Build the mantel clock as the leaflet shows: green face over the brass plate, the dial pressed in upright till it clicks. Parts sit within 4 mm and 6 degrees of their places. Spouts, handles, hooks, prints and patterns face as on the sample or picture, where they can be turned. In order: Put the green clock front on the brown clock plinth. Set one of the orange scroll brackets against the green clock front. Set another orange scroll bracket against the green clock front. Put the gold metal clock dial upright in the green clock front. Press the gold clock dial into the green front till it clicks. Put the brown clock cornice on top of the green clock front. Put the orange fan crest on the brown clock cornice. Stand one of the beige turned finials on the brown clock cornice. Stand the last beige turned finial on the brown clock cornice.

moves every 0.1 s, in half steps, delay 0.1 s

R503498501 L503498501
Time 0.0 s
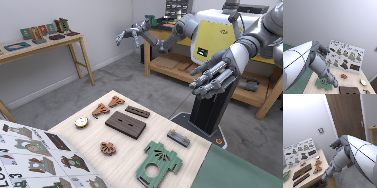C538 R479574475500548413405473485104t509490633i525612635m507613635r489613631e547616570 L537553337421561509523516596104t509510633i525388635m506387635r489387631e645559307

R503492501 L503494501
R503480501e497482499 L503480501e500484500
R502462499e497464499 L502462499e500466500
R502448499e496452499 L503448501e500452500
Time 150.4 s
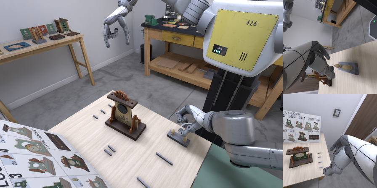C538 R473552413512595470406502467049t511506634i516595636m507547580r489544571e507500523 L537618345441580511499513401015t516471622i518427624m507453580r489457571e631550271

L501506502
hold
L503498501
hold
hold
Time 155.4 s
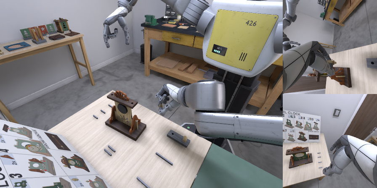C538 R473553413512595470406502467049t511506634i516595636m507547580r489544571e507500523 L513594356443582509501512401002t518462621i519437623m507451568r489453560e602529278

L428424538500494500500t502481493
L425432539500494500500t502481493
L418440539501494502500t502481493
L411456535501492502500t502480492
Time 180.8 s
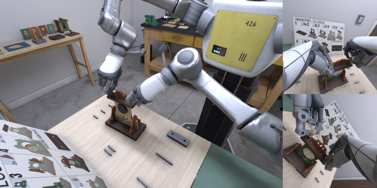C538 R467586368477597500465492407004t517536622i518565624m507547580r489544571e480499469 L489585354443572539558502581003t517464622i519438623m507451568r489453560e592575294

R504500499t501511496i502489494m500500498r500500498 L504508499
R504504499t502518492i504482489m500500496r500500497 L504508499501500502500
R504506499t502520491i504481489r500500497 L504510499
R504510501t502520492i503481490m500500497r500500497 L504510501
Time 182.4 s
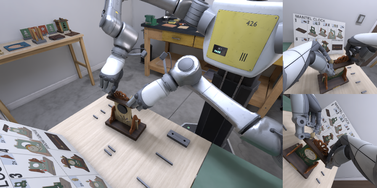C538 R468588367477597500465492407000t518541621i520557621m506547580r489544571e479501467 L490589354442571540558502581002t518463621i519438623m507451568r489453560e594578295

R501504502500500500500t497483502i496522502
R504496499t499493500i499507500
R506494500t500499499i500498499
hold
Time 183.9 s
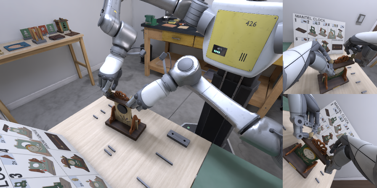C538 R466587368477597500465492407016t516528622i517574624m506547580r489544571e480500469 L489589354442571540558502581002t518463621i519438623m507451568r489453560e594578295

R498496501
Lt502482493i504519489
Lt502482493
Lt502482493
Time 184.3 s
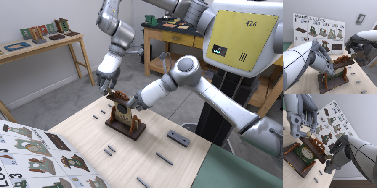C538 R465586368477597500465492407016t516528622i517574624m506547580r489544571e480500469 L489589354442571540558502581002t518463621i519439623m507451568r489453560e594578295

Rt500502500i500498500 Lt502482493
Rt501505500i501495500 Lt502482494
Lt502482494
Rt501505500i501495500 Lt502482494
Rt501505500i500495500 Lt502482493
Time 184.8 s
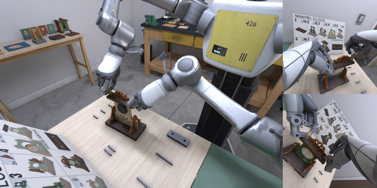C538 R465586368477597500465492407009t517533622i518569624m506547580r489544571e480500469 L490589354442571540558502581002t518463621i519439623m507451568r489453560e594578295

Rt501505500i500495500 Lt502482493
Rt501505500i500495500 Lt502482493
Rt500499500i501495500 Lt502482494
Rt500503499i500496498 Lt502482494
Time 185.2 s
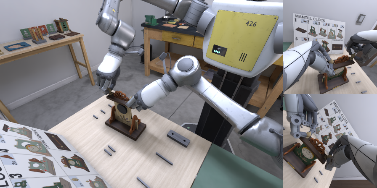C538 R465586368477597500465492407003t517536623i519565625m506547580r489544571e480500469 L489589354442571540558502581002t518463621i519439623m507451568r489453560e594578295

Rt501510496i502490494m500500498r500500498 Lt502482494
Rt502518493i503484491m500500496r500500497 Lt502482494
Rt502520492i503483491r500500497 Lt502482494
Rt502519492m500500497r500500497 Lt502482494
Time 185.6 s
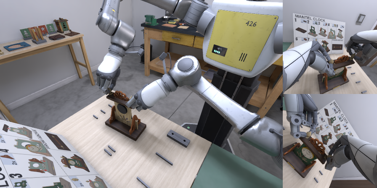C538 R465586368477597500465492407001t518537622i519563623m507547577r489544569e480500469 L489589354442571540558502581002t518463621i519439623m507451568r489453560e594578295

Rt502520493m500500497r500500497 Lt502482494
Rt502519492m500500497r500500497 Lt502482494
Rt502519492m500500497r500500497 Lt502482494
Rt502519492m500500497r500501497 Lt502482494
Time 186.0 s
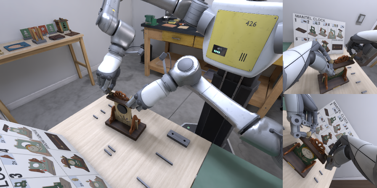C538 R465586368477597500465492407001t518538622i519563623m507547573r489544565e480500469 L489589354442571540558502581002t518463621i519439623m507451568r489453560e594578295

Rt502519492m500500497r500501497 Lt502482494
Rt502519492m500500497r500501497 Lt502482494
Rt502519492m500501497r500501498 Lt502482494
Rt502519492 Lt502482494
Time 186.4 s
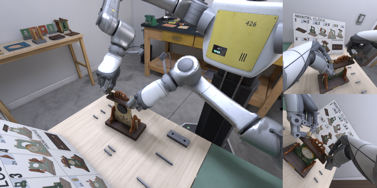C538 R465586368477597500465492407001t518538622i519563623m507547569r489545561e480500469 L489589354442571540558502581002t518463621i519438623m507451568r489453560e594578295

Rt501515494i502488494 Lt502482494
Rt501505498i501496498m500500501 Lt502482494
Rt500499500i500501500m500499501 Lt502482494
Lt502482494
Rt500499500 Lt502482494
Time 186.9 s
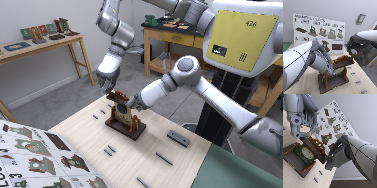C538 R466586368477597500465492407004t517536622i519565623m507547569r489545561e480500469 L489589354442571540558502581002t518463621i519439623m507451568r489453560e594578295

Rt500499500i500501500 Lt502482494
Rt500497500i500503500 Lt502482494
Lt502482494
Lt502482494
Ri499501500m500500505r500498504 Lt502482494
Rm500500507r500499506 Lt502482494
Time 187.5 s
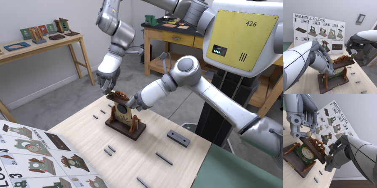C538 R465586368477597500465492407008t517533622i519568623m507547570r489545562e480500469 L489589354442571540558502581002t518463621i519439623m507451568r489453560e594578295

Ri499501500m500500507r500499506 Lt502482494
Rm500500506r500500506 Lt502482494
Rm500500502 Lt502482494
Rm500500502r500500503 Lt502482494
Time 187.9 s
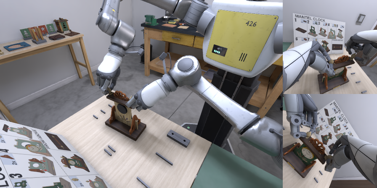C538 R465586368477597500465492407008t517533622i518569623m507546578r489544570e480500469 L489589354442571540558502581002t518463621i519439623m507451568r489453560e594578295

R501500502m500501502 Lt502482494
Lt502482494
R499500503 Lt502482494
R499500503 Lt502482494
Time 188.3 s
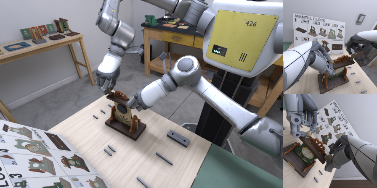C538 R465587368477597500465492407009t517533622i518569623m507547580r489544571e480500469 L489589354442571540558502581002t518463621i519439623m507451568r489453560e594578295

R499500503 Lt502482494
Lt502482494
Lt502482494
Lt502482494
Rt500502500i500499500 Lt502482494
Rt501505500i501496500 Lt502482494
Lt502482494
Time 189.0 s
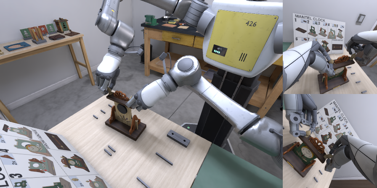C538 R465587369477597500465492407008t517534622i518569623m507547580r489544571e480500470 L489589354442571540558502581002t518463621i519439623m507451568r489453560e594578295

Rt501505500i501496500 Lt502482494
Rt500501500i499500500 Lt502482494
Rt501507497i501493497m500500499r500500499 Lt502482494
Rt501514494i502486493m500500496r500500497 Lt502482494
Rt502519492i504482490 Lt502482494
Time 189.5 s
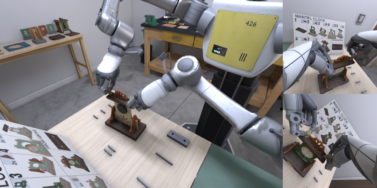C538 R465587369477597500465492407002t518538622i519565623m507547579r489544570e480500470 L489589354442571540558502581002t518463621i519439623m507451568r489453560e594578295

Rt501518493i503483491m500500497r500500497 Lt502482494
Rt502518493i502483491m500500497r500500497 Lt502482494
Rt501517493m500500497r500500497 Lt502482494
Rt501518493m500500497r500500497 Lt502482494
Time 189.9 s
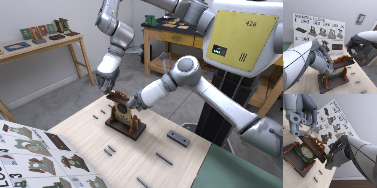C538 R465587369477597500465492407001t518539621i519564623m507547575r489544566e480500470 L489589354442571540558502581002t518463621i519439623m507451568r489453560e594578295

Rt501518493m500500497r500501497 Lt502482494
Rt501518493m500500497r500501497 Lt502482494
R504498501t501518493m500500497r500501497 Lt502482494
R506498500t501518493m500500497r500501498 Lt502482494
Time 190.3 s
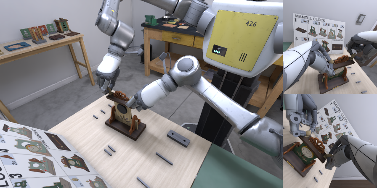C538 R465587369477597500465492407001t518539621i519564623m507547571r489545562e480500470 L489589354442571540558502581002t518463621i519439623m507451568r489453560e594578295

R508498499t501518493m500501498 L503504503t502482494
R510498499t501518493m500501498r500501499 Lt502482494
R510500499t501518493 Lt502482494
Rt501518493 Lt502482494
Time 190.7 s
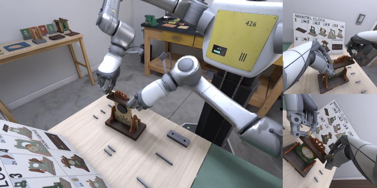C538 R466587369477597500465492407001t518539622i519564623m507548568r489546561e480500470 L490589354442571540558502581002t518463621i519439623m507451568r489453560e594579295

Rt501518493 Lt502482494
Rt501518493 Lt502482494
Rt501518493 Lt502482494
Rt501518493 Lt502482494
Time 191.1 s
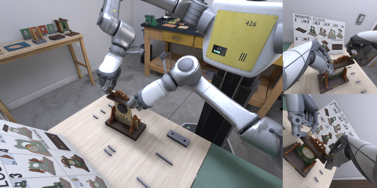C538 R466587369477597500465492407001t518539622i519564623m507548568r489546560e480500470 L490589354442571540558502581002t518463621i519439623m507451568r489453560e594579295

Rt501518493 Lt502482494
R506502498t501518493 Lt502482494
R506504498t501518493 Lt502482494
R506506498t501518493 Lt502482494
R506508498t501518493 Lt502482494
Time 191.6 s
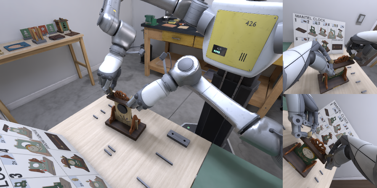C538 R466587368477597500465492407001t518539621i519564623m507548568r489546560e479500469 L490589354442571540558502581002t518463621i519439623m507451568r489453560e594579295

R506512498t501518493 Lt502482494
R504514499t501517494 Lt502482494
R502512499t501517494 Lt502482494
Rt501517494 Lt501483494
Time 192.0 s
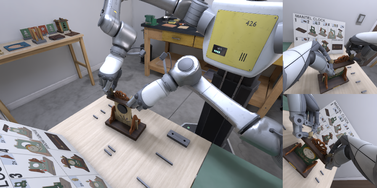C538 R467588368477597500465491407001t518539621i519564622m507548568r489546560e479501469 L490589354442571540558502581001t518462621i519438623m507451568r489453560e594579295

R503510501t501517494 Lt501483494
Rt501517494 Lt501483494
Rt501517494 Lt501482494
Rt501517494 Lt501482494
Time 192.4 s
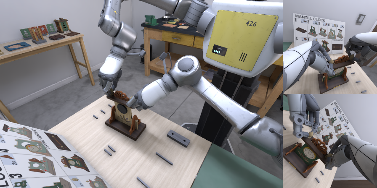C538 R467588368477597500465491407001t518539621i519564622m507548568r489546560e479501469 L490589354442571540558502581001t518462621i519438623m507451568r489453560e594579295

Rt501517494 Lt501482494
R501508502t501517494 Lt501483494
R499510503t501517494 Lt501483494
R499512503t501517494 Lt501482494
R499514503t501517494 Lt501482494
R501514502t500517494 L502506499t501482494
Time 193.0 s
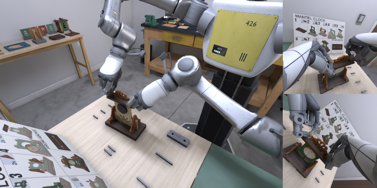C538 R467589368477597499465491407001t518539621i519564622m507548568r489546560e479501469 L490589354442571540558502581001t518462621i519438623m507451568r489453560e594579295

R501514502t500517495 Lt501482493
Rt500517495 Lt501482493
Rt500517495 Lt501482494
Rt500517495 Lt501482494
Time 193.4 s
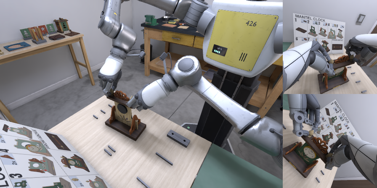C538 R466589368477597499466491407001t518539621i519564622m507548568r489546560e479501469 L490589354442571540558502581002t518463621i519439623m507451568r489453560e594579295

Rt500517494 Lt501482494
Rt500517494 Lt501482494
Rt500517494 Lt501482494
R501510502t500517495 L500506500t501482494
R499510503t500517495 L500508500t501482493
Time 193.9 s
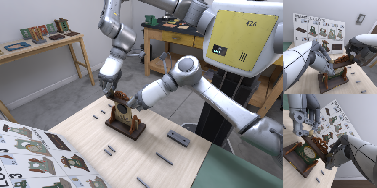C538 R466589368477597499465491407001t518539621i519564622m507548568r489546560e479502469 L490589354442571540558502581001t518463621i519439623m507451568r489453560e594579295

Rt500517495 Lt501482494
Rt500517494 Lt501482494
Rt500517494 Lt501482494
Rt500517494 Lt501482494
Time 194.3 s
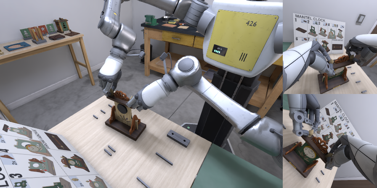C538 R466589368477597499466491407001t518539621i519564622m507548568r489546560e479502469 L490589354442571540558502581002t518463621i519439623m507451568r489453560e594579295

Rt500517494 Lt501482494
Rt500517495 Lt501482494
Rt500516495 L500508500505500496500t501482494
Rt500516494 L500508500510500492500t501482494
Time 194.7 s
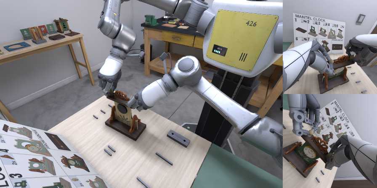C538 R466589368477597499465491407001t518539621i519564622m507548568r489546560e479502469 L490589354442571540558502581002t518463621i519439623m507451568r489453560e594579295

Rt500517494 L500508500510500492500t501482494
Rt500517494 L500506500509500495500t501482494
Rt500516495 L500506500507500495500t501482493
Rt500516495 Lt501482493
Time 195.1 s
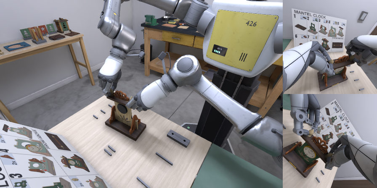C538 R466589369477597499465491407001t518539621i519564622m507548568r489546560e479502469 L490589354445570545558494581002t518463621i519439623m507451568r489453560e594579294

Rt500516495 Lt501482493
Rt500516495 Lt501482493
Rt500512496i503487494 Lt501486495i503515492
R503506501t500504499i501495498 L503504501t500495499i501505498
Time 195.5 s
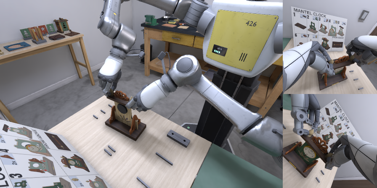C538 R466589369477597499465491407001t518539621i519564622m507548568r489546560e479502469 L490590354445571545558493581002t518463621i521439623m507451568r489453560e594579294

R503502501t500499500i499500500 L503502501500500500500t500501500i499500500
R504500499i499501500 L501498502
R504496499 L501496502t500501500i499499500
Rt500499500i500501500 L503494501
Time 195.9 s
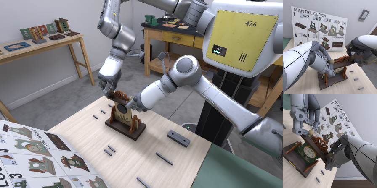C538 R466590368477597500465492407004t518537621i519566623m507548568r489546560e479501469 L490590354446571545558493581004t517465621i519437623m507451568r489453560e594579294

Rt500498500i500503500 Lt499502500i499497500
Rt499492500i499507500m500499504r500499503 L504496501t499507500i499491499m500501504r500502503
R504496501t498488500i498511500m500499506r500498506 L504496499t498512500i498487499m500501506r500502505
R504490501t498487501i498511501m500500507r500497507 L505494496t498512500i498487500m500500506r500501506
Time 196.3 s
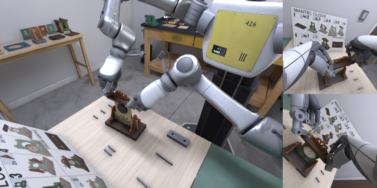C538 R466589368477597500465492407014t516530621i518573623m507547571r489545563e479501469 L490589354446571545558493581015t516471621i518429623m507452571r489455562e594578294

R506482500m500500507r500498507 L511488494t499509501i499491501m499500506r500501506
R508472499m500500506 L518480490t499503501m499501506r500501506
R509462501497500499500i500501500r500500503e508480506 L521472482r500502505e514480480
R506452506495500498500m500500502 L525466468m500500503e522472471
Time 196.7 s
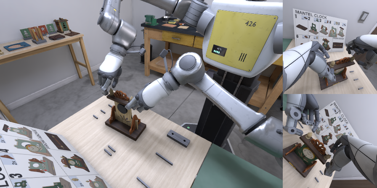C538 R467584368477597499465491407026t515522622i517580624m507547579r489543570e480498470 L492586352445571545558493581026t515479622i517420624m506453579r489456570e596576292

R501446515495500498500m500500501 L525460455e531468466
R495448521r500500501 L524460447m500500501e536468464
R491454524 L521462444e539468465
R493468522503500501500 L516472454
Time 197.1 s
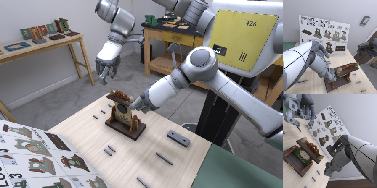C538 R466574372478598497465489407026t515521622i517580624m507547580r489543571e483494478 L497578342445570545558493581026t515479623i517420624m506453580r489457571e603570285

R496482514505500502500 L510480469
R501492508505500502500 L505490483
hold
hold
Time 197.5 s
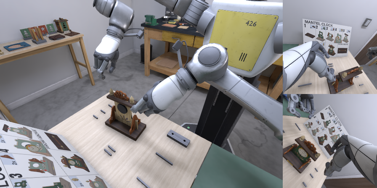C538 R465571374477597500466491407026t515521622i517580624m507547580r489543571e484493480 L498576337446571545558493581026t515479623i517420624m506453580r489457571e606567283

hold
L504498501
L504498501
hold
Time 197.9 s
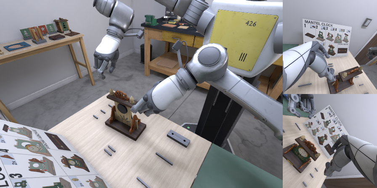C538 R465571374477597500466492407026t515521622i517580624m507547580r489543571e484493480 L498575337446571545558493581026t515479623i517420624m506453580r489457571e606567283

hold
hold
hold
hold
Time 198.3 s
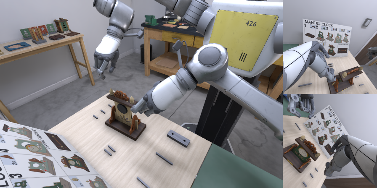C538 R465572374477597500466492407026t515521622i517580624m507547580r489543571e484493480 L498576337446571545558493581026t515479623i517420624m506453580r489457571e606568283

done
